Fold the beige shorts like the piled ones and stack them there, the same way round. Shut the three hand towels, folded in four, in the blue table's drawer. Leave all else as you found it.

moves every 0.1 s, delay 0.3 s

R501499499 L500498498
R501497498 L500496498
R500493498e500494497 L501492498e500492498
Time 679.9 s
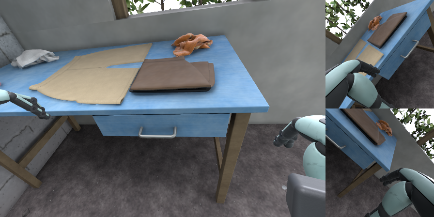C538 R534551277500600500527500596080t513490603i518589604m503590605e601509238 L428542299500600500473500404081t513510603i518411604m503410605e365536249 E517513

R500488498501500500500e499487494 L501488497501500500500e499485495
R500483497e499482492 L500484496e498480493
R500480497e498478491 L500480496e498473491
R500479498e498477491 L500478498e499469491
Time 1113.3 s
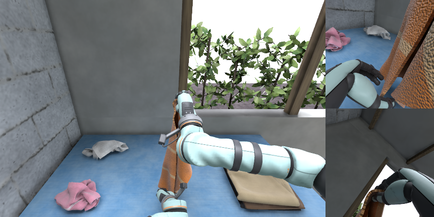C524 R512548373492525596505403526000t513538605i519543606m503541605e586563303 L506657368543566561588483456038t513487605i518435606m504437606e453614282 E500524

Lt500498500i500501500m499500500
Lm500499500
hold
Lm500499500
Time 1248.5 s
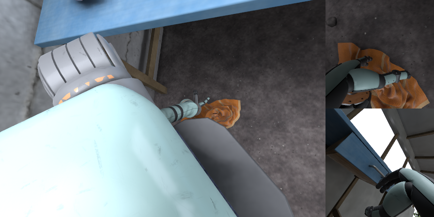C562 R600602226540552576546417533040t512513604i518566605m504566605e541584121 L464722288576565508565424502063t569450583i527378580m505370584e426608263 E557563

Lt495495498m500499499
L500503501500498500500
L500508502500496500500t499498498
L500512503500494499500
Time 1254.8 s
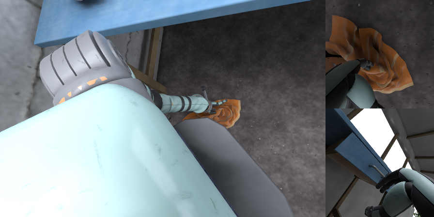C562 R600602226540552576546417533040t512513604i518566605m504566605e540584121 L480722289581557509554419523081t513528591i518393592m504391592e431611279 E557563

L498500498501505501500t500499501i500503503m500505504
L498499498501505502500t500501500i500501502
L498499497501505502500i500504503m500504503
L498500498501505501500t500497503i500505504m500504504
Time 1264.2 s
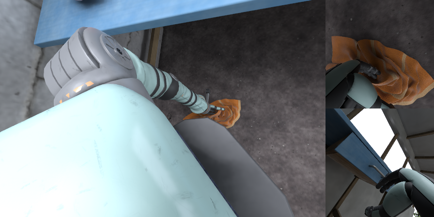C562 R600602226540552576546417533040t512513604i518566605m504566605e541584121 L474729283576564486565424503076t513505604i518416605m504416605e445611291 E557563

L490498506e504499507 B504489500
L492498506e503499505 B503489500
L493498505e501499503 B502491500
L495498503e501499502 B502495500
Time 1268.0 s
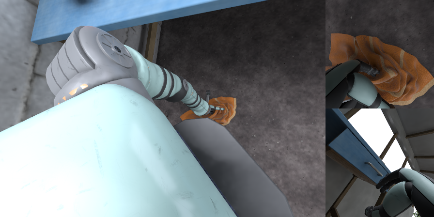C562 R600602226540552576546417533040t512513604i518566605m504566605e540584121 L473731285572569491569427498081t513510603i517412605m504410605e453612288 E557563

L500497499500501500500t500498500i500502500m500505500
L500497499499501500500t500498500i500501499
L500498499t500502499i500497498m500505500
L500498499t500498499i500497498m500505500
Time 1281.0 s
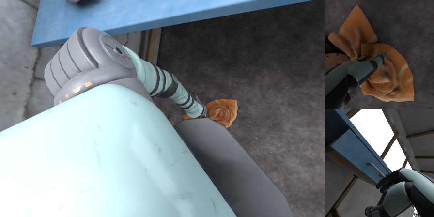C562 R600602226540552576546417533040t512513604i518566605m504566605e540584121 L470727288575559531545421541041t558426573i529377578m506367581e444610294 E557563

L501490499498499499500
L501492500
L501494500m497501502
Lm498501502
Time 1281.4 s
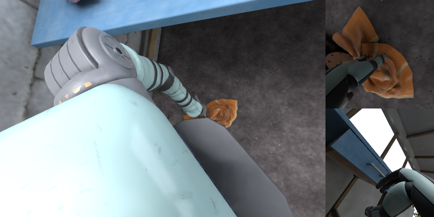C562 R600602226540552576546417533040t512513604i518566605m504566605e540584121 L471724288575558530545421542041t558426573i529377578m500368582e442608299 E557563

Lm499501502
Lm500501501
Lm500501501
Lm501500500
hold
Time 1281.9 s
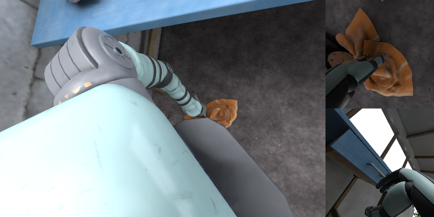C562 R600602226540552576546417533040t512513604i518566605m504566605e540584121 L471722288576558530544421542041t558426573i529377578m501369583e441608301 E557563

L500498500m501498497
Lm501498497
Lt501501500i499500500m502498497
Lt508517509i497502503m501500499
Lt504550523i493507507m500505503
Lt481579526i491510510m499513506
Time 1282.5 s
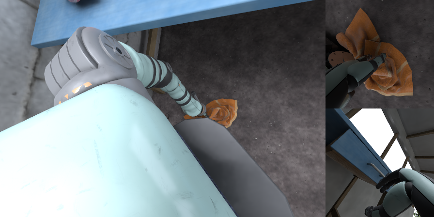C562 R600602226540552576546417533040t512513604i518566605m504566605e540584121 L471722288576558530544421542040t558427573i529377578m504370585e441608301 E557563

Lt450588510i492510509m499518505
Lt453563498m499513502
Lt467536488m499507499
Lt486514490m499502499
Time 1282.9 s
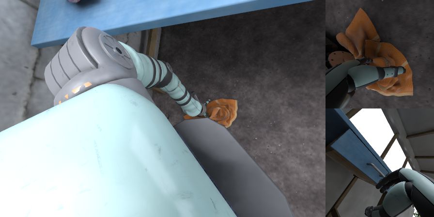C562 R600602226540552576546417533040t512513604i518566605m504566605e540584121 L471722288576558530544421542081t547496601i520386588m504382591e441608301 E557563

Lt495506496
Lt498502498
Lt497500499
Lt499500499
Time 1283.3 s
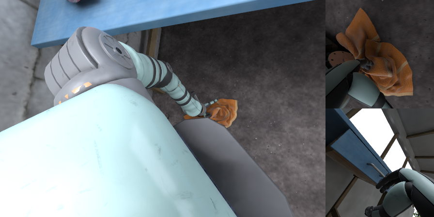C562 R600602226540552576546417533040t512513604i518566605m504566605e540584121 L471722288576558530544421542081t514531590i518389590m503389590e441608301 E557563

hold
hold
Li499502501m500501501
L501499499500501501500t500499501
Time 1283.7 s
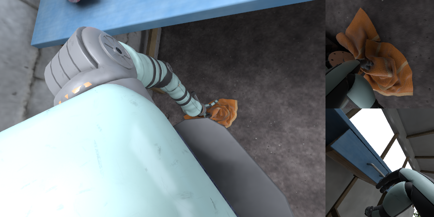C562 R600602226540552576546417533040t512513604i518566605m504566605e540584121 L471722288576558530544421543081t513531589i518389590m503389590e441608301 E557563

L501500499499503503500t500498502i500503501m500502502
L501501500499503504500t500496503i500505503m500501501
L501501500499502504500t500499502i500502502m500502502
L501500499499502503500t500496503i500501501m500501501
L499500498499502503500t500489507i500507504m500505503
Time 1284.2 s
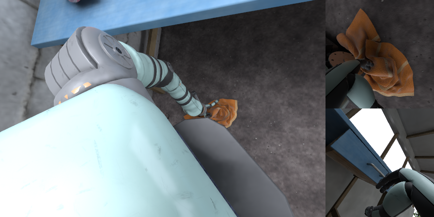C562 R600602226540552576546417533040t512513604i518566605m504566605e540584121 L471723288575560528547422542081t513530590i518391591m503390591e442608302 E557563

L498500499t500497502i500504503m500505503
L498500499499501501500t500499501i500503503m500505504
L498500498499501502500t500502499i500502502m500504503
L498500498t500500501i500504503m500504503
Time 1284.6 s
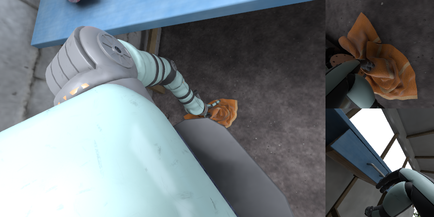C562 R600602226540552576546417533040t512513604i518566605m504566605e540584121 L471724287573564525552425541081t513523595i518397594m503393594e445607302 E557563

L498500499500501501500t500499501i500505503m500504503
L498500499499502501500t500496503i500504503m500504503
L498500499499501501500t500497502i500504503m500504503
L498500499500501501500t500494503i500504503m500505503
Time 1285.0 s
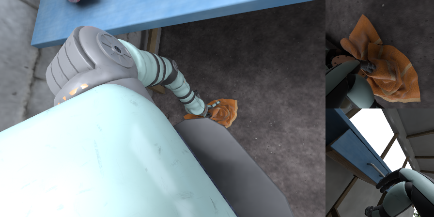C562 R600602226540552576546417533040t512513604i518566605m504566605e540584121 L470724286571566523554427541081t513523596i518400598m503399598e446608302 E557563

L498500499500501502500t500497502i500505503m500505503
L498500499499501502500t500494503i500506503m500505503
L498501499t500493504m500505503
L499501499500501501500t500496502i500505502m500505502
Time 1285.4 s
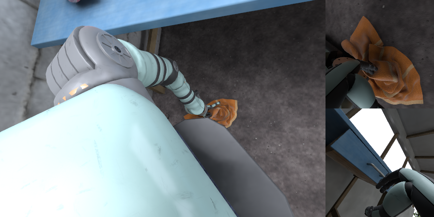C562 R600602226540552576546417533040t512513604i518566605m504566605e540584121 L469725286571568521557428541081t513519599i518405601m503404601e447608302 E557563

L499500498t500494503m500505502
L499500499499501501500t500495502i500503501m500505501
L499501499499502501500i500502501
L499501500t500496501i500502501m500505500
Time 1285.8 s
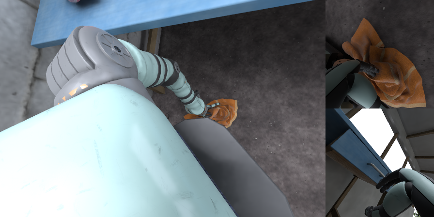C562 R600602226540552576546417533040t512513604i518566605m504566605e540584121 L469726285569569520559430540081t513513602i517411604m504409605e448608301 E557563

L498501499t500497501i500505501m500505500
L499501499500501501500t500495501m500505500
L499501499t500494500i500504500m500505500
L499501499499501501500i500504500m500505500
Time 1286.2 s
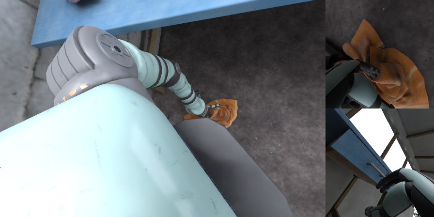C562 R600602226540552576546417533040t512513604i518566605m504566605e540584121 L468727285569570518560431540081t513508604i517413605m504415605e448608300 E557563

L499500499t500496500m500504500
L499500499500501501500t500496500i500504500m500505500
L498501499500501501500t500495500i500503500m500504500
L498501500500501501500i500503500m500505500
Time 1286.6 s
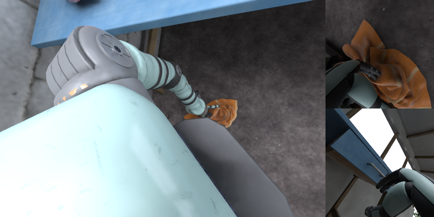C562 R600602226540552576546417533040t512513604i518566605m504566605e540584121 L468728285568571516562432539069t513502604i517420606m504421605e448609299 E557563

L498501500500502501500t500496500i500503500m500504500
L499501499t500495500i501503500m500505500
L499501498499501501500t500495500i501503500m500504500
Li500503500
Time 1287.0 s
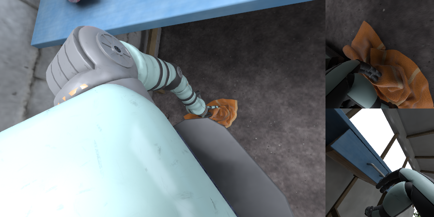C562 R600602226540552576546417533040t512513604i518566605m504566605e540584121 L467729284567572515564433538060t513497605i517423606m504426605e449609298 E557563

L499499500i500504500
Li500504500
Lt500492500i500504500m500503500
Lt501482498i500509499m500507499
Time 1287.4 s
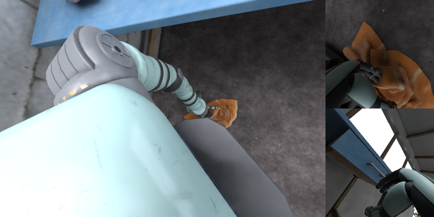C562 R600602226540552576546417533040t512513604i518566605m504566605e540584121 L467729284567573513565434538050t513492604i518428606m504430605e449610296 E557563

L500499500t500498500i500502500m500502500
L500500499500501500500
L500501499501501501500t499506500i500499500m500500501
L500501499t500503500i500501500m500501500
L500501499499501500500t500498500i500503500m500503500
